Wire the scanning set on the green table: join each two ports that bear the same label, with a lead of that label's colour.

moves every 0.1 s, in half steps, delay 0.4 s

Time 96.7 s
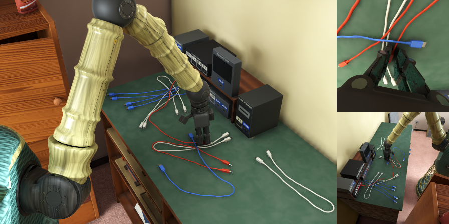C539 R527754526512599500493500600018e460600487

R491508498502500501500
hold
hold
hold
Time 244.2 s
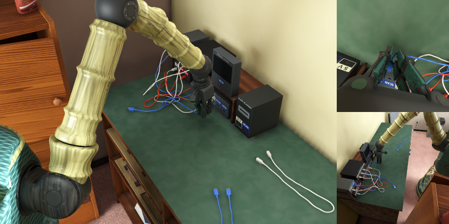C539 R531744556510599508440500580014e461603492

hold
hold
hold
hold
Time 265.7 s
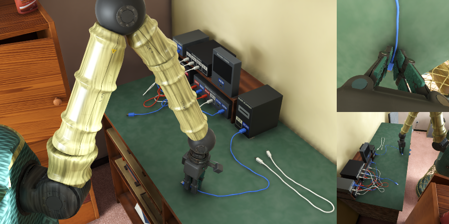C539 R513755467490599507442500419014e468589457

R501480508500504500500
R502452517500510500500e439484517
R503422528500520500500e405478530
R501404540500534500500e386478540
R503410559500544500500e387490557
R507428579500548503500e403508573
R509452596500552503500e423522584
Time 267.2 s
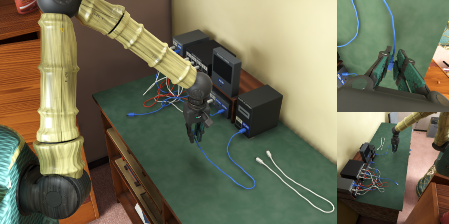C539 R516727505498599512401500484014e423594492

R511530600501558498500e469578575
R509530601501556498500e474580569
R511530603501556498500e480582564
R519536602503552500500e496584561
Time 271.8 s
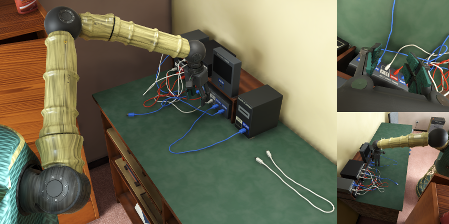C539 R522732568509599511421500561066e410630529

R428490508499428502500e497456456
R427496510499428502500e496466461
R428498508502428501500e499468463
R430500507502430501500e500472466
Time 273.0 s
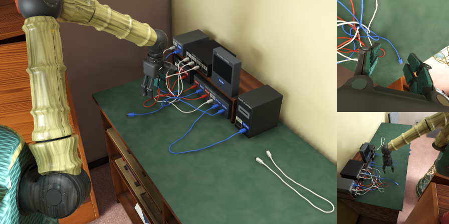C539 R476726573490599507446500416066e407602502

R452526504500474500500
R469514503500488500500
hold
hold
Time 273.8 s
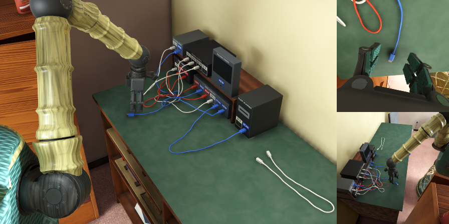C539 R458745574488599499506500400066e413604505

R498540496500508500460e503514518
R498544496500506500476e509518520
R498540496502504501500e510516519
R498528499e510510513
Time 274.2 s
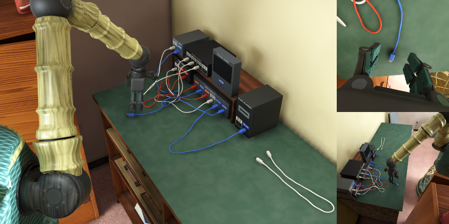C539 R458745574488599499506500400065e414604505

R500516500e506508508
R500508500e502504504
Re502502501
hold
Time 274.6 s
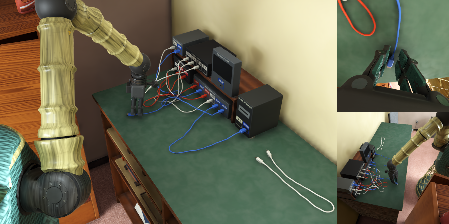C539 R458754573487599500501500400024e415607509

R500504500500500500476
hold
hold
hold
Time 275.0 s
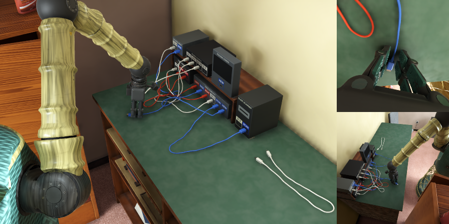C539 R458756574488599500501500400024e415608510

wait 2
R506478499500504500500
R513454497500514500500
R524430494500534500500
R532418493500552500500e460476470
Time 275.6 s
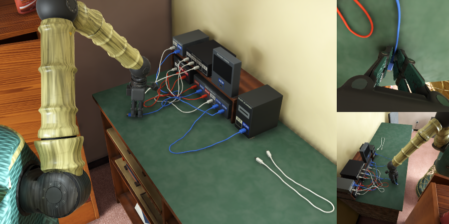C539 R458756573488599500501500400014e415608510

R542424490499562502500e458484478
R550436490499566502500e466492488
R559450489500570500500e474500497
R563460487500570500500e476506504
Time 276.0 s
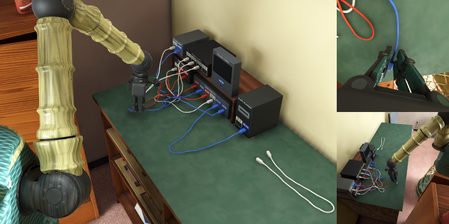C539 R461747573488599502487501401014e413605506

R563466487500570500500e497502500
R563470487498570499500e510496498
R564474486497570500500e501506508
R564476486500572500500e489518519
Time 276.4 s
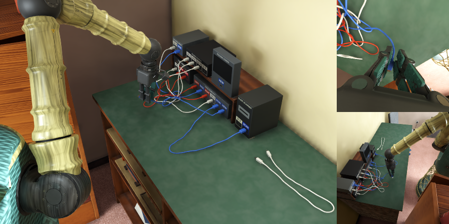C539 R472732571490599508441500420014e405602502

R563478487500572500500e498512514
R564478486498570499500e511506509
R568480484498570499500e505516519
R567482485500572500500e494528532
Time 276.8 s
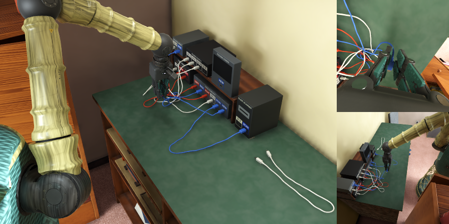C539 R486725567494599512408500462014e406603503

R567482485500570500500e496534539
R572482485498570499500
R581486490498570499500
R584496499500566497500e529548550
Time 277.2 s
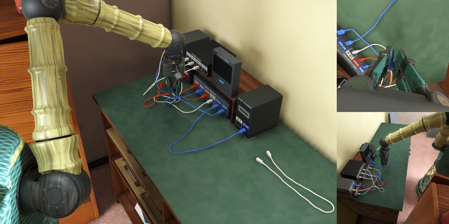C539 R501720564501599513401499516014e407606506

R578512513500558497500e535556555
R572522523501550498500e542558553
R556522523500530500500
R537516518
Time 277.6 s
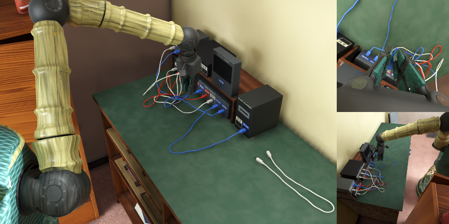C539 R517716561508599511424499565014e409613515

R518504510501502498500
hold
hold
hold
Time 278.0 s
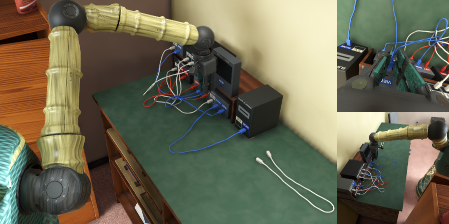C539 R534720566511599506452500588014e419626527

hold
R502500501
R505498504
R508498506
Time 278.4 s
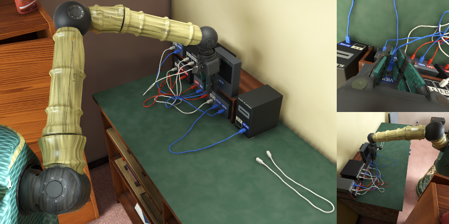C539 R535720567512599507452499588014e420626527

R509498505
R507500504
R507500504
R509500505
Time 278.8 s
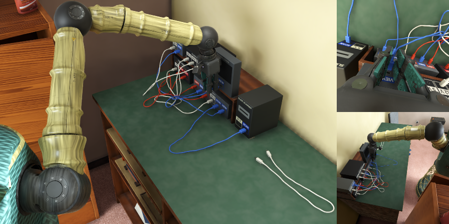C539 R536720567512599507452500588014e421626527

R511500506
R511500506
R511500506
R511500506
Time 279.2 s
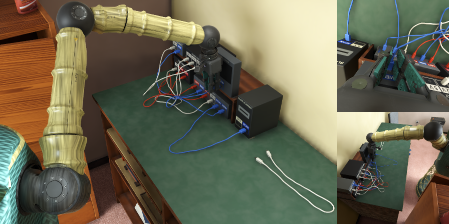C539 R537720568512599507452500588014e422627527

R514500509
R502502501501500498500
hold
hold
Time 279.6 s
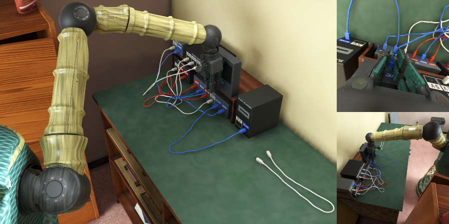C539 R539720569511599506452500588014e424627528

hold
hold
hold
R500500500
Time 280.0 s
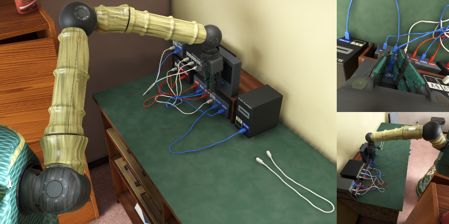C539 R539720569511599507452499588014e424627527

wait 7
R500500500500500500512
hold
hold
hold
R496496499
R485480493501500498500
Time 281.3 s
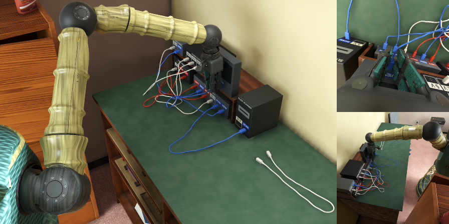C539 R539720569511599507452499588020e424627527

R472464484
R449462471
R431472461e427474478
R437480466
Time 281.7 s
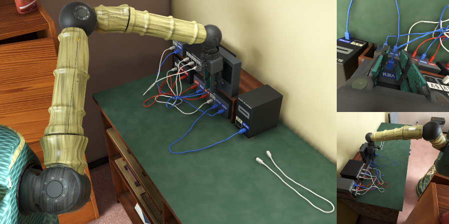C539 R538719568511599507452499588026e422626526

R454488477
R478496489
hold
R500498500
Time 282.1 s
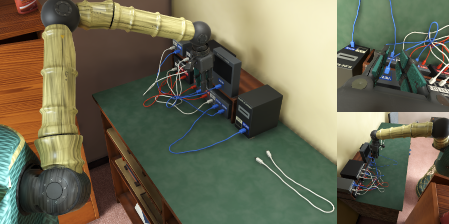C539 R525712561512599508452499588026e409619521

hold
R498498499
hold
B500500495
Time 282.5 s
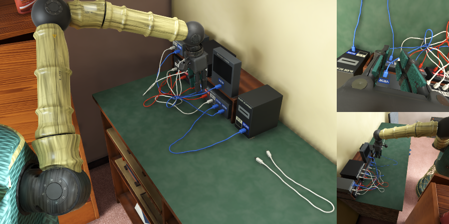C539 R522712560512599507452499588026e406619520

B500500482
R503500497 B500500465
R504500495500500500500 B500500450
R504500495 B500500442
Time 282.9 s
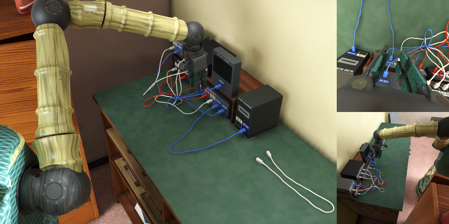C539 R522712560512599507452499588026e406619520

B500500442
B500500449
B500500462
R497498503 B500500480
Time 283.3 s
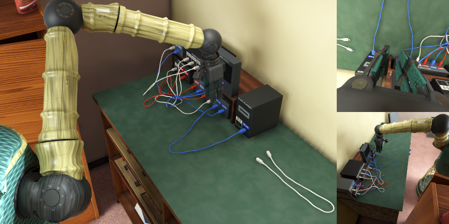C539 R539712539513599505463500593026e417619515

R496498505
R495498506
hold
hold
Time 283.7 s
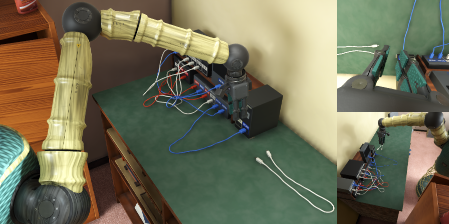C539 R555712513513599504476499597026e432618505

hold
hold
R508514494500490500506
R520530485500478500522
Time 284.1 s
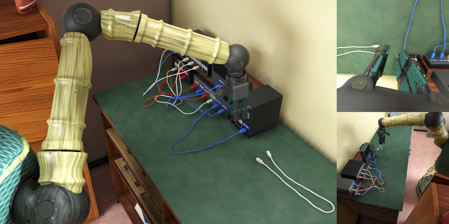C539 R555712513513599504477499597026e433619505

R527540480500460500500
R527544480500442500519e563474461
R525540479500432500500e570472454
R525536482500430500507e570472447
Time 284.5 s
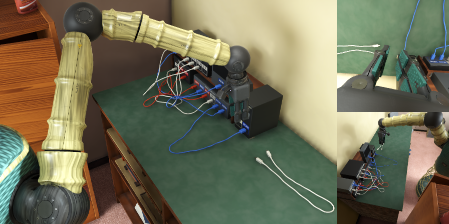C539 R557715512513599505469500595042e436618503

R523536485501430498500e571474442
R521534484501430498500e571478442
R521532484500432500500e573484444
R520532485500432500500e573490444
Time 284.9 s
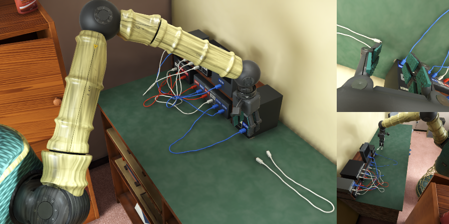C539 R562723508510599509433500574064e447613496

R521532484500430500500e572494445
R524530481500430500500e572500445
R528528479501432498500e572504445
R529530477501432498500e572510445
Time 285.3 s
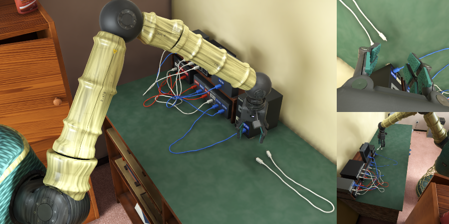C539 R568731504504599512404500529066e464609484

R533528476500436500500e568514450
R535524474500444500500e560516456
R530518476501462498500
R524512481501478498500
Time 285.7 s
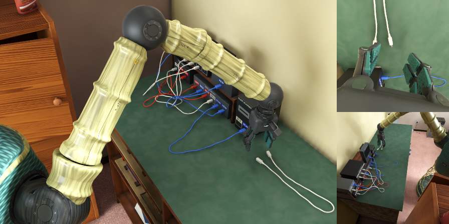C539 R574738500497599512403500476066e480608472

R512506489
hold
hold
hold
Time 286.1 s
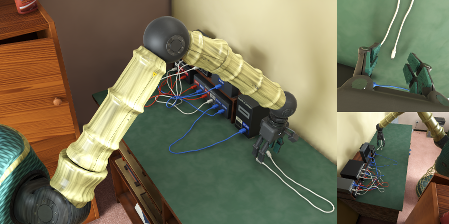C539 R581744494493599510418500443066e493612462

R494518498500498500460
R491540498500496500460
R491548498500498500460
R494542501498500499477e511518512
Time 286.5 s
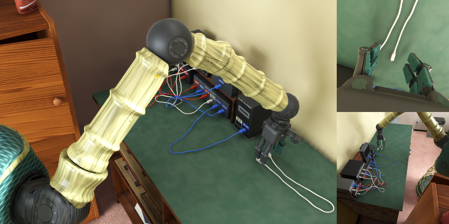C539 R582744494493599510419500441066e495613461

R494528501e507514514
R497516500e506508505
Re504504501
hold
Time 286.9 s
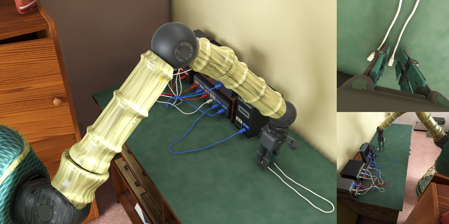C539 R581754493493599509420500440020e498616461

hold
R500502500502500501490
R500502500502500501490
R498502499500500500491
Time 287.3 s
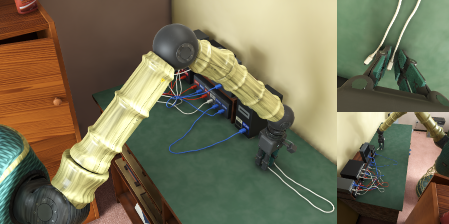C539 R580755493493599509420500439020e499617462

R498502499500500500494
R498502499500500500494
R498502499500500500495
hold
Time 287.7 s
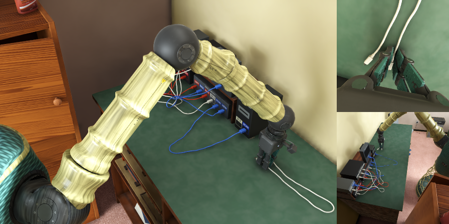C539 R580756493493599510420500439011e499617462

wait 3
R493476505500504500500
R485450511500514500500
R468426523500532500500e433462528
R452420536499550502500
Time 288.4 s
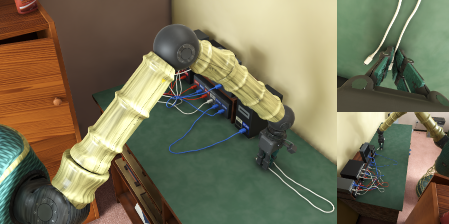C539 R580756493493599510420500440010e499617462

R440436547499562502500
R435460553499568502500
R435480553500570500500e401494576
R432492553500570500500e399506580
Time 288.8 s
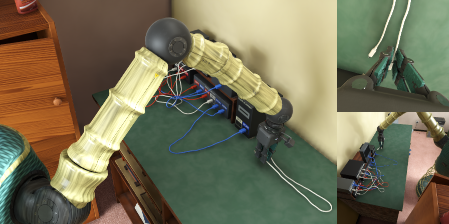C539 R577746496494599511413501450010e491612464

R430500553500570500500e401516579
R432506553502570501500e399526578
R432510553502568501500
R433516556499568502500
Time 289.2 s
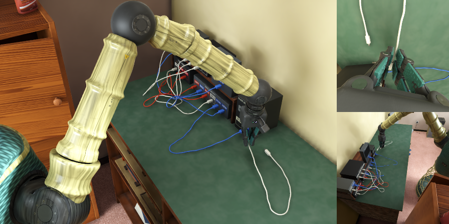C539 R564736507500599513400501499010e469607478

R444522558499562502500
R464528559500554500500e447544552
R503538549500546500500e495540537
R535542539500538500500
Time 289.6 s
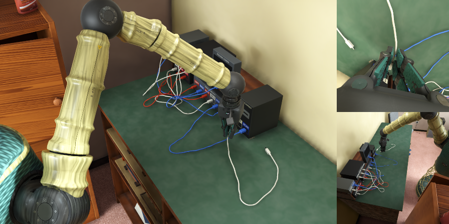C539 R546738521508599511417500556010e441614499

R545534530503524500500
R537522521
R519506508501502498500
R504500501
